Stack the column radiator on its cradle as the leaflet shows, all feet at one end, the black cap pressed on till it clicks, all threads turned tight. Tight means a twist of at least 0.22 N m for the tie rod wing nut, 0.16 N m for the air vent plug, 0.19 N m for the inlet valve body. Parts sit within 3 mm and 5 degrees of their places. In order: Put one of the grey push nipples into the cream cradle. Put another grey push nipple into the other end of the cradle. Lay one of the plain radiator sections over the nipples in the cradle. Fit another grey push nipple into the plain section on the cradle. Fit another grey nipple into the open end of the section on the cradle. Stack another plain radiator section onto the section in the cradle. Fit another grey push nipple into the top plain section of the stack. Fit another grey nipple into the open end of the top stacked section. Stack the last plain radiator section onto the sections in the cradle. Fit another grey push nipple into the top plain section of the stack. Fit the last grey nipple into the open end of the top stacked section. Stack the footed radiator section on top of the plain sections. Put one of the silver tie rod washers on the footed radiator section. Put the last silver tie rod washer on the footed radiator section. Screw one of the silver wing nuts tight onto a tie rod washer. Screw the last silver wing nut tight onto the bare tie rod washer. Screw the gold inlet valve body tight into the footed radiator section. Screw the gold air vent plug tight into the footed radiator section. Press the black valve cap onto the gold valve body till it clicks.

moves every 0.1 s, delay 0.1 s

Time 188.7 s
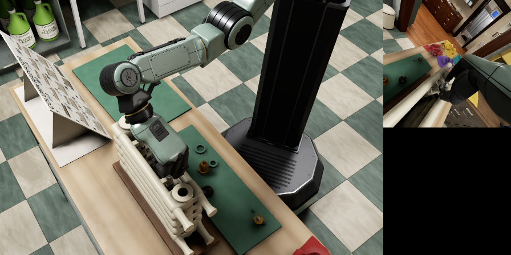C552 R487713385495599491578498437017t520530649i520580650m508553576r486551568e525666464

R500504500500511500500
R500503499500520500500
R500503499500525500500
R500503499500526500500
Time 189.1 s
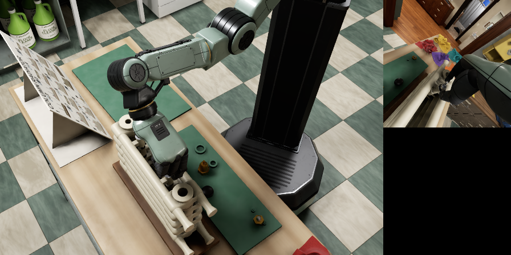C552 R487713385493599492563498423017t520530649i520580650m508553576r486551568e528673467

R500500499500518500500
R500497500500508500500
R499497500
hold
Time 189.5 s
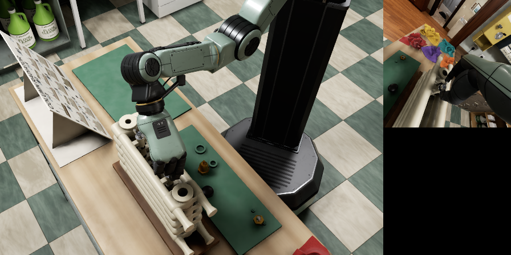C552 R487713385492599494545498411017t520530649i520580650m508553576r486551568e533681470

R500497500
hold
Rt501519495i503481494m500501500r500501499
R500498500t500509498i501491498
R500499500t499500500i500501500m500499500r500499500
R502500501t500499500m500499500r500499501
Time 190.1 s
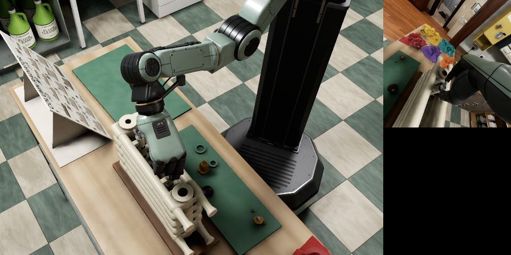C552 R487713385492599494545498411018t520530649i520580650m508554576r486552568e533681470

R506501503i500501500
R509502510t501500500
R509501518t501499500i500501500
R501501514503500496500t500495500i499506500m500500502r500499502
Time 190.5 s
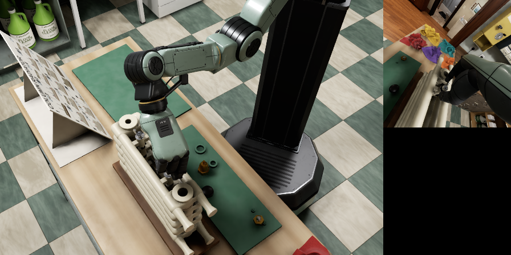C552 R489713387491599493545498411020t520528649i520582650m508553576r486551568e535684472

R492500503506500492500i499507500m500500507r500498506
R486499494506500492500m500499510r500499506
R485500490m500499508r500499507
R484500492m499500506r500499505
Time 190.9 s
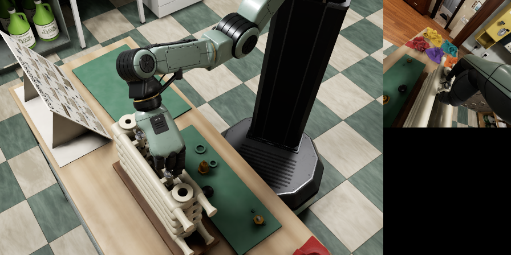C552 R487713390500600500545500411027t520524649i519588650m509552583r486549574e530679470

R483500498r500499504
R484499506499500501500r500500502
R486500512i500499499m500501501
R492500515
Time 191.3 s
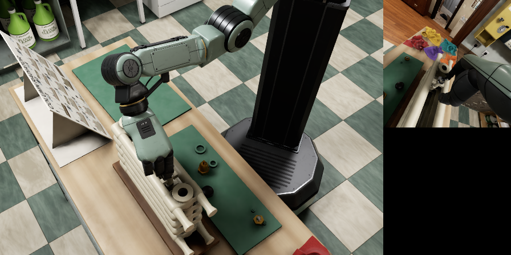C552 R481713389500600500546500411029t520524649i519591651m508552588r486548579e526672469

R498500517500499500500i500496499m500500501
R506500516
R512500514i501494500
R516501508i501494500
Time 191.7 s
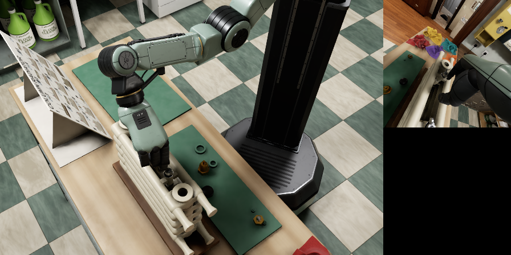C552 R479713395500600499546500411030t520523649i519592650m508552590r486548579e526676473

R519501501i501494500
R518501493
R515501487
R508501483i500503500
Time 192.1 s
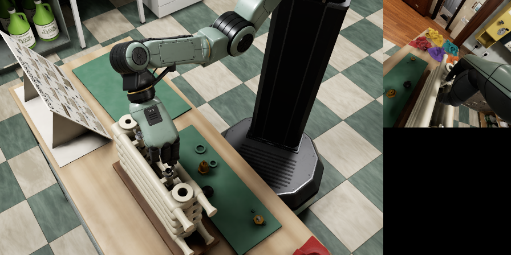C552 R485713397500600499546499411025t520523649i520583649m508552589r486548579e530681474

R501501481i500505500
R494501483500499500500i499507501
R488500487i499507501
R483500494i498506501
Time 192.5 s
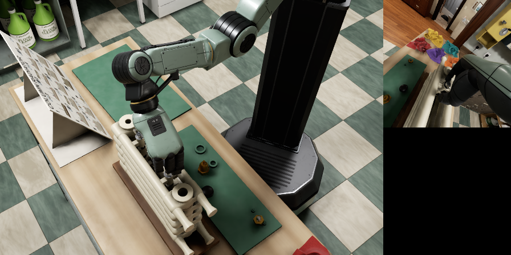C552 R487713390500600500547500412026t520524649i521585649m508552590r486548579e530677470

R481500501i498505500
R484500507
R488500513i499499500
R495500516i500496500
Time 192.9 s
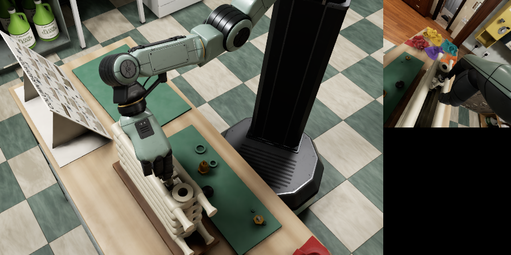C552 R480713389500600500547500412030t520524649i519594650m508552590r486548579e525671469

R501500518i500494500
R508500515500499500500i501493499
R513500512i501492499
R518501506i501493499
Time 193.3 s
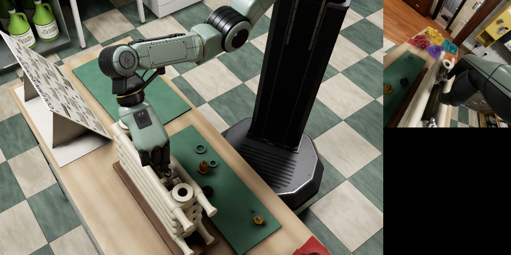C552 R479713396499600499547499412030t520523649i518593650m508552589r486548579e526676473

R520501499i501494500
R518501491
R513501485i500501500
R505501482501499500500
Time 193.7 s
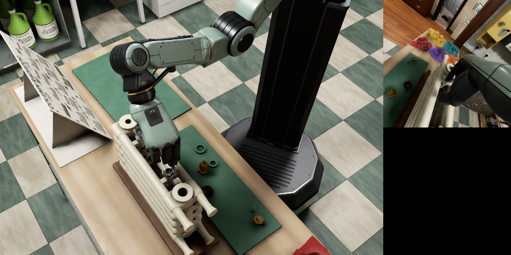C552 R487713396500600499548499412025t520523649i520582649m508552589r486548579e530681473

R498501481i499506501
R492501484i499507501
R486501489i498508501
R482500496i498507501
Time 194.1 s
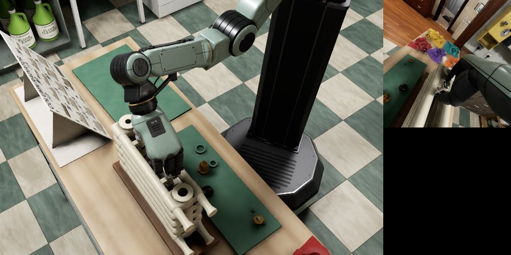C552 R486713389500600500549500413026t520524649i520585650m508552590r486548579e529676469

R481500503499500500500
R485500510i499501500
R490500514i500498499
R498500517i500495499
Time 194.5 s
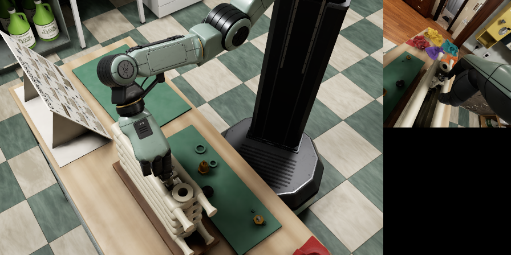C552 R479714389500600500549499413031t520524649i519594651m508552590r486548579e524670469

R504500517i500494499
R510500514501499500500i501493500
R515500510i501492500
R519501503i501494500
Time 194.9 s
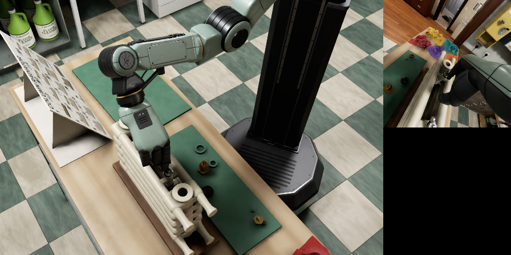C552 R479714396499600499549500413030t520523649i519592650m508552590r486548579e526676473

R520501496i501495500
R517501489i500499500
R511501484500499500500
R503502482500499500500i499504500
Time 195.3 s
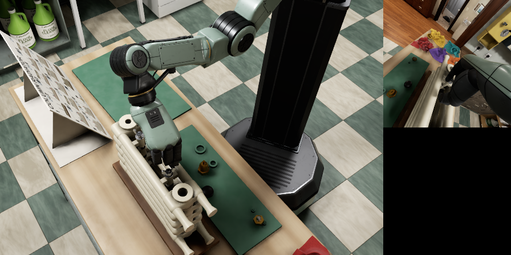C552 R486713396500600500549500413025t520523649i520583650m508552589r486548579e530680473

R496501482i499505500
R489500486i499506500
R484500491i499506500
R482500499
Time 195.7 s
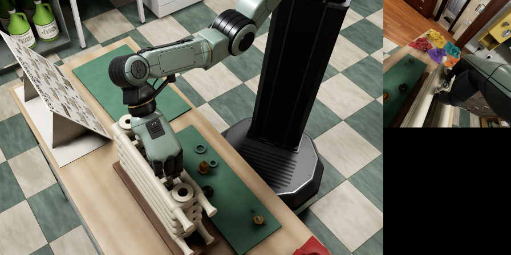C552 R486714389500600500550500414026t520524649i520586649m508552590r486548579e528675468

R482500505i499503501
R488500506
R495500504500500500500i499498500
Ri500495500
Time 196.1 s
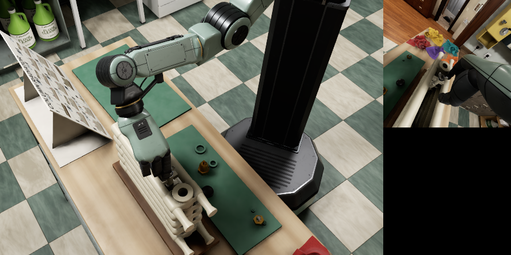C552 R479714389500600500550500413030t520524649i519594650m508552590r486548579e524669468

Ri500494499
Ri501494499
R500500502i501494499
R498499508i501494500
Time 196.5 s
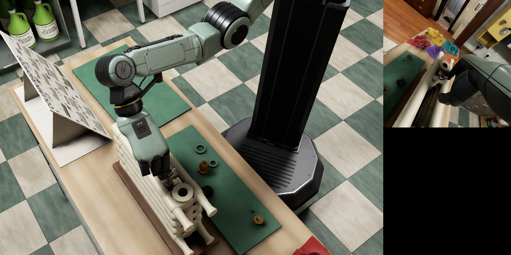C552 R479714389500600500550500413029t520523649i519592650m508552589r486548579e524669468

R498499514500499500500
R502500517i500494500
R507500516i500493499
R513500512
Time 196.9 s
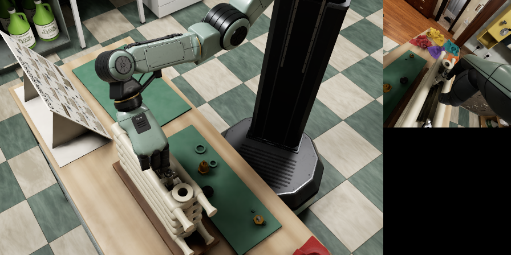C552 R478714394500600500551500414029t520523649i519590650m508552589r486548579e524673471

R517500506i501495499
R519501498
R517501491i500501500
R511501485i500503501
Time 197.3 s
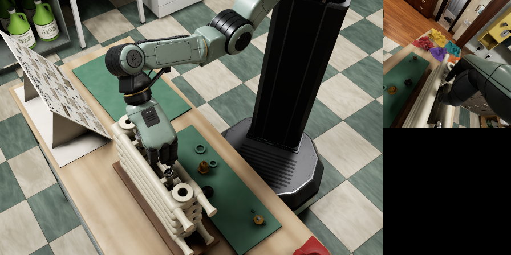C552 R485714397500600500550500414025t520523649i520582649m508552589r486548579e529680473

R504501482500499500500i499505501
R497501483i499506501
R492500486500499500500t500503500i499501501
R491500490500496500500t500506500i499502500
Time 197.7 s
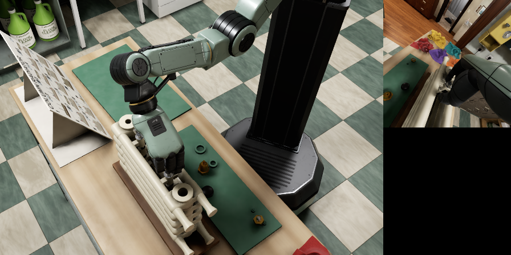C552 R487714391500600500552500414026t520524649i520584650m508552590r486548579e529677470

R493500493500493501500t500509500
R495500495499489501500t500510500i499502500
R497500495499486500500t500502499i500497500
R499500496500485500500t501511497i502484497m500500497r500500498
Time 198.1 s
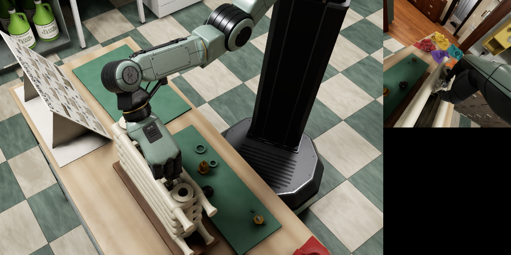C552 R485715387500600500561500421017t520532649i520586650m508552590r486548579e525668466

R502499497500486500500t502523491i504471491m500500496r500500496
R503499498500490501500t504533487i506464486m500500496
R503499500500493501500t503523490i505471488m500500496r500500496
R503499502500496500500t503522491i506471488m500500496r500500497
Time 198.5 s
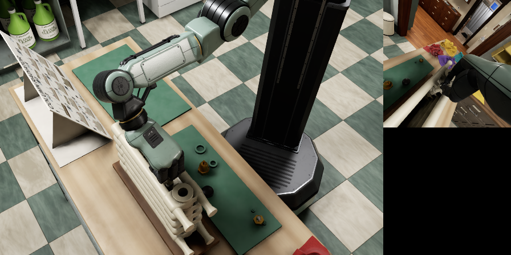C552 R486715385500600500575500434000t521548643i521572647m508552586r486548576e522655460

R503500502t504524490i505474489m500500496r500500497
R502502501t504525489i504475488m500500496r500501497
R503502500t505524490i505475488m500500496r500501497
Rt504519493i504479491m500500496r500501497
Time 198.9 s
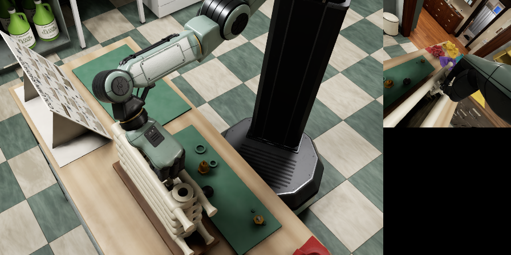C552 R486714385500600499578500437000t519549644i522567647m508552580r486549572e522654460

Rt505509498i502486495m500500497r500501497
Rt504502500i500493497m500501497r500501497
Rt503495502i498500500m500501497r500501497
Rt503487504i497508502r500501497
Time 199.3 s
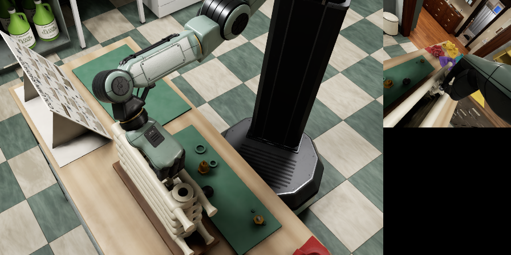C552 R486713385500600499578500437000t516552644i523566648m508553576r486550568e522654460

R501505501501503500500t504488504i498509503m500501500r500501499
R500505501500510500500m500500502r500499505
R500502501500515500500m500499508r500497511
R501501502500517499500m500499510r500498509
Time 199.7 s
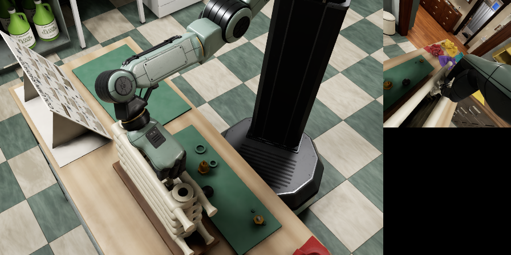C552 R487714385499600500573500432005t519540648i521574650m508554575r486551567e524659461

R501500501500518500500r500499507
R500500501500521500500r500500505
R500500500500525500500m500500503
R501500500500529500500i500499500
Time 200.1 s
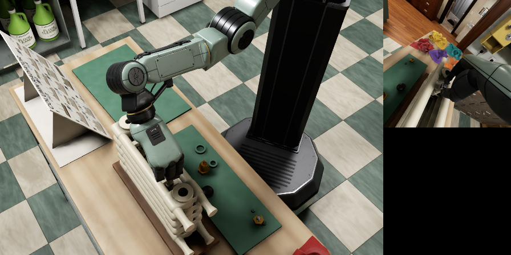C552 R487715386500600500551500414006t518538648i521575650m508553585r486548578e529673467

R501500501500533500500m500500503
R501500501499536500500m500500503
R502500501500537501500t503501501
R502500500500537501500
